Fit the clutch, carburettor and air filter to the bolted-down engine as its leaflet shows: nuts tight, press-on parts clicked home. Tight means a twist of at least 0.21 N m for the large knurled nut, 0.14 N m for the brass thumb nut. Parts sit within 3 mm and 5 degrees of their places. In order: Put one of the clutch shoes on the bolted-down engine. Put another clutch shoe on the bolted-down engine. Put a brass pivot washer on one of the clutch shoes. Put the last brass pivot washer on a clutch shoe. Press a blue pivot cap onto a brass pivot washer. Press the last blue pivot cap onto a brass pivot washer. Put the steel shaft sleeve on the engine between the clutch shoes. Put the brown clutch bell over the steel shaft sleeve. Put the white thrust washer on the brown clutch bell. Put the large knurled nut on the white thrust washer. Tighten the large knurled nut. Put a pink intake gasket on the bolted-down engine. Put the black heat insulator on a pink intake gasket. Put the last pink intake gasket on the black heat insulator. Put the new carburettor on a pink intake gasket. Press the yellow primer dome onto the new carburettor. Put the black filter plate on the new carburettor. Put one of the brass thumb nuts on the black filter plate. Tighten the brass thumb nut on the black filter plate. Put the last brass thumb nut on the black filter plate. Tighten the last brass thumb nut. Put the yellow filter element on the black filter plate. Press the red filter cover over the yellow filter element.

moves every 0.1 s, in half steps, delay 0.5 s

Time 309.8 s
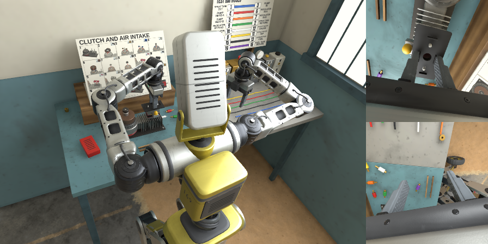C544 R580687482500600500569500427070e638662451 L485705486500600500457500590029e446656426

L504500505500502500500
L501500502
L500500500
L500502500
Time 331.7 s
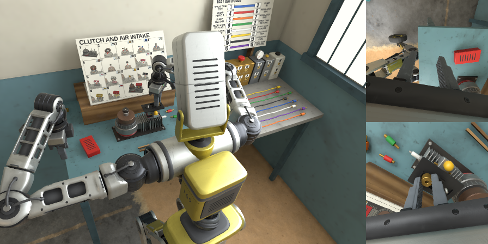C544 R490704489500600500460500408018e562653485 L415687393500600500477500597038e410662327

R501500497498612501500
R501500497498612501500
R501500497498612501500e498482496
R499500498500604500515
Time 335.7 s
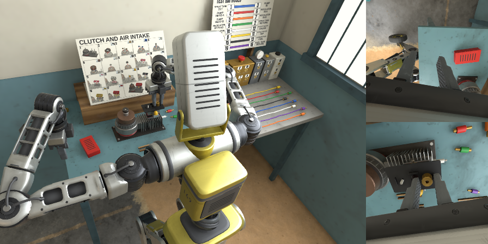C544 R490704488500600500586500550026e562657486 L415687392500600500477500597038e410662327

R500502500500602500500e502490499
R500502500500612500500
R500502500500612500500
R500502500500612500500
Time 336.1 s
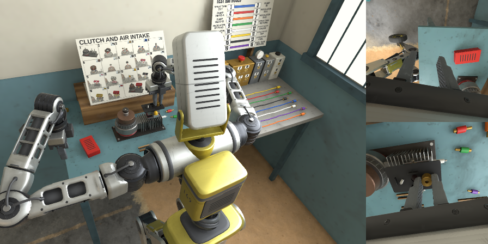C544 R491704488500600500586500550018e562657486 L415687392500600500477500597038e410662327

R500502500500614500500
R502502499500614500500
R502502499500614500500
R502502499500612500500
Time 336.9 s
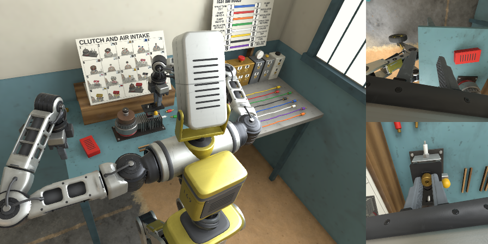C544 R490704488500600500545500411018e562655485 L415687392500600500477500597038e410662327

R502502499500612500500
R501502497500614500500
R501502497498614501500
R501502497498612501500
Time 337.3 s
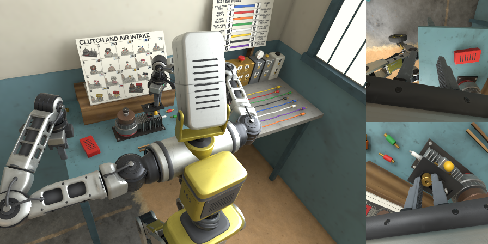C544 R490704489500600500461500408018e563653485 L415687392500600500477500597038e410662327

R501502497498612501500
R501502497498614501500e499488498
R501502497498614501500
R499502498500612500500
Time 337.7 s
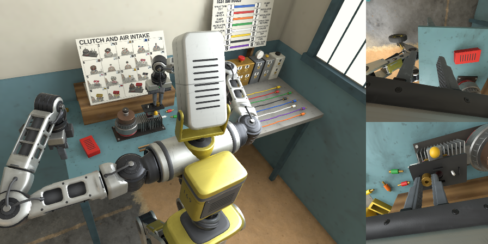C544 R490704489500600501405500469018e563651485 L415687393500600500477500597038e410662327

R499502498500586500515
R499502498498542501508
hold
hold
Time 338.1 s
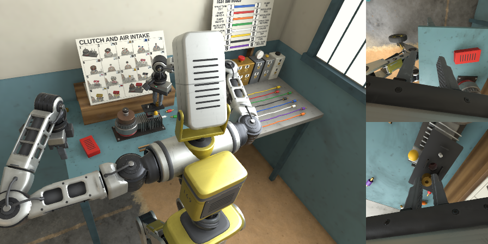C544 R491704489499600501415499552018e563649485 L415687393500600500477500597038e410662327

R500498500500474500500
R500498500502428499500
R500500500502398499500
R500502500500388500500
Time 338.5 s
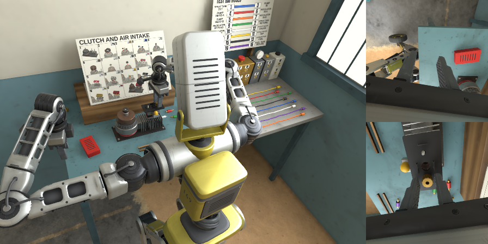C544 R490705488500600500450500587026e563648484 L415687392500600500477500597038e410662327

R500500500500386500500
R500500500500386500500
R500500500500386500500
R501500502502388499500e500502500
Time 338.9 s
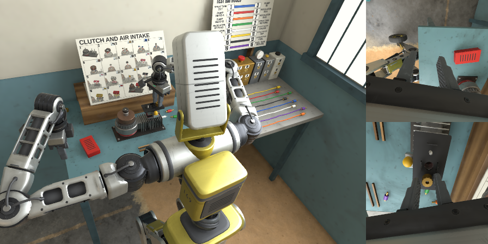C544 R491704488500600501423499564026e563649484 L415687392500600500477500597038e410662327

R500500500502388499500
R499500498500386500500
R500500500499386498500
R501500502500386500500
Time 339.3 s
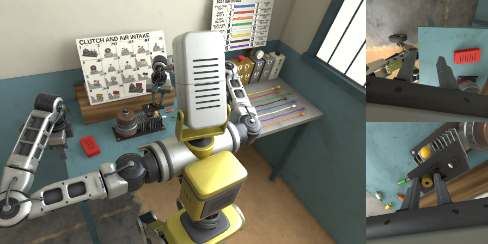C544 R490704488499600500401499484026e563651485 L415687392500600500477500597038e410662327

R500500500500386500500
R500500500500388500500
R500500500500388500500
R500500500500386500500
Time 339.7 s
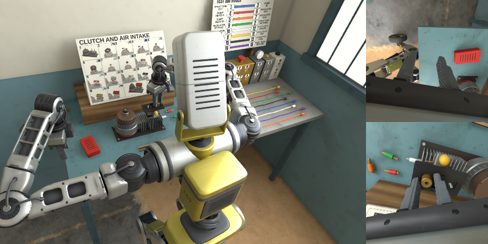C544 R491704488500600500448500415026e563653485 L415687392500600500477500597038e410662327

R500500500502386499500e500498500
R500500500502388499500
R500500500500388500500
R500502500499386498500
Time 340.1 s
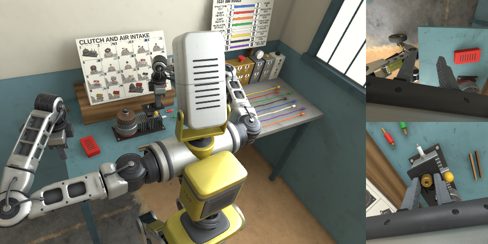C544 R491704488500600500530500405026e563654485 L415687392500600500477500597038e410662327

R500500500499386498500
R499500498500386500500
R500500500500412500500
R500500500500458500500
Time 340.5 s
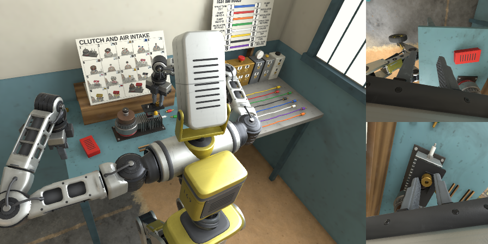C544 R491704488500600501592501461026e563655485 L415687392500600500477500597038e410662327

hold
R500500500
hold
R501500502500502500474
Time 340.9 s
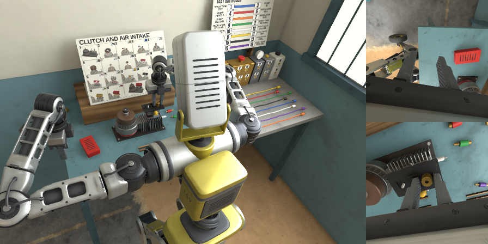C544 R491704488500600501591500542026e562656486 L415687392500600500477500597038e410662327

hold
R500500500
hold
R500500500500524500500
R500500500500570500500
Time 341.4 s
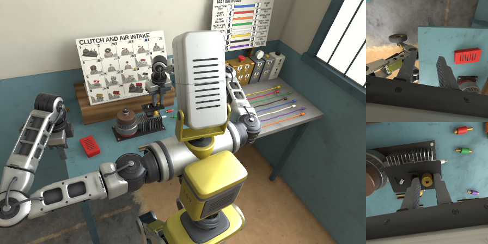C544 R491704488500600500586500552026e563657486 L415687392500600500477500597038e410662327

R500500500500604500500
R501500502500612500500
R501500502500612500500e499486498
R501500502500614500500
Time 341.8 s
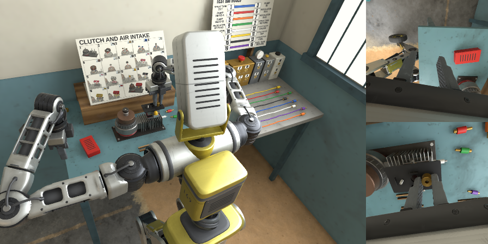C544 R491704488500600500587500549018e563657486 L415687392500600500477500597038e410662327

R501500502500614500500
R501500502500614500500
R503500501500614500500
R503500501500614500500
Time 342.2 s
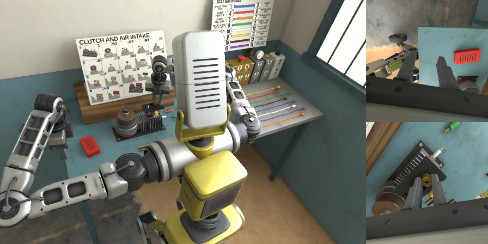C544 R490704488500600500599500486018e562656486 L415687392500600500477500597038e410662327

R502500499500614500500
R502500499500614500500
R502500499500614500500
R502500499500612500500
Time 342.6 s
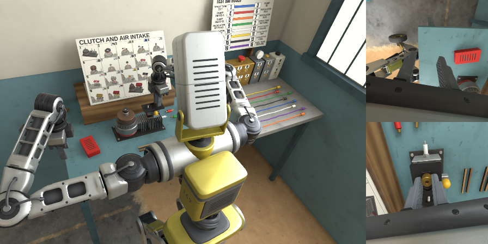C544 R490704488500600500554500416018e562654485 L415687392500600500477500597038e410662327

R502500499499612498500
R502500499499614498500e501486497
R502500499500614500500
R501500497500614500500
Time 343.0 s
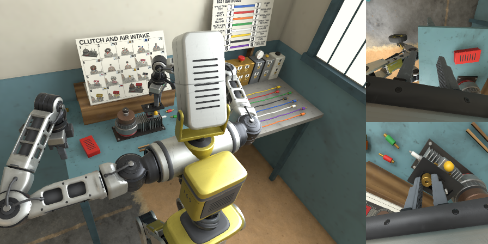C544 R490704489500600500461500408018e563653485 L415687393500600500477500597038e410662327

R501500497500614500500
R501500497500612500500
R499500498500612500500
R499500498500614500500
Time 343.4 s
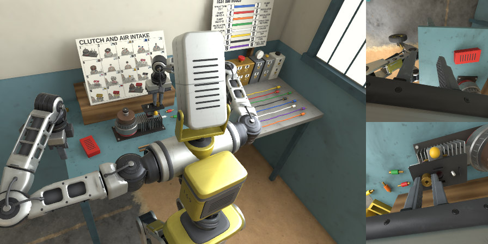C544 R490704489500600500405500469018e563651485 L415687393500600500477500597038e410662327

R499500498498588501514
R499500498498542501508
hold
R501500502
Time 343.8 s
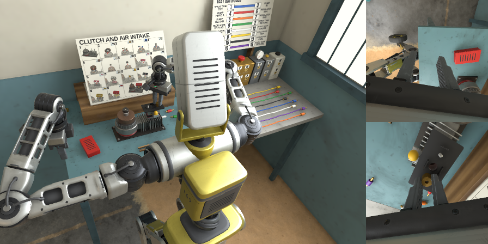C544 R491704489500600501415500552018e563650485 L415687393500600500477500597038e410662327

R501500502500474500500
R500500500500428500500
R500500500500396500500
R500500500500388500500e500500500
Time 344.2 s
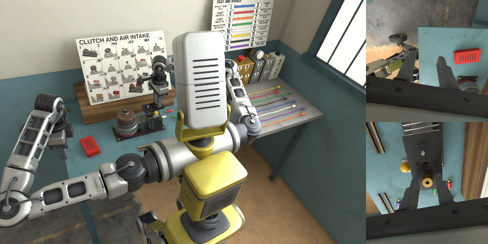C544 R490704488500600500451500587026e563648484 L415687392500600500477500597038e410662327

R500500500500388500500
R500500500500386500500
R500500500500386500500
R500500500500388500500
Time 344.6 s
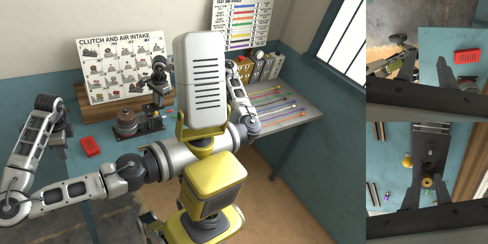C544 R491704488500600500424500565026e563649484 L415687392500600500477500597038e410662327

R500500500500388500500
R500500500500386500500
R500500500500386500500
R500500500500386500500
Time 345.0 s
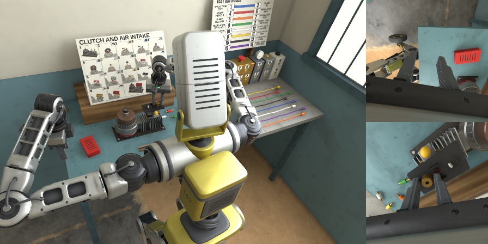C544 R491704488500600500401500484026e562650485 L415687392500600500477500597038e410662327

R500500500500388500500
R500500500500388500500
R500500500500386500500
R500500500500386500500
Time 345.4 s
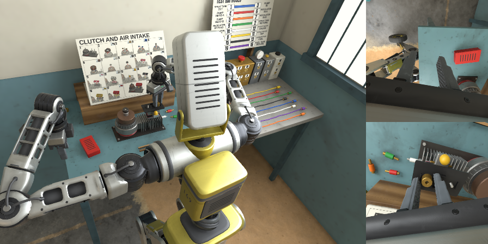C544 R491704488500600500447500415026e562652485 L415687392500600500477500597038e410662327

R500500500500386500500
R500500500499388498500
R500500500499388498500e497498499
R500500500500386500500
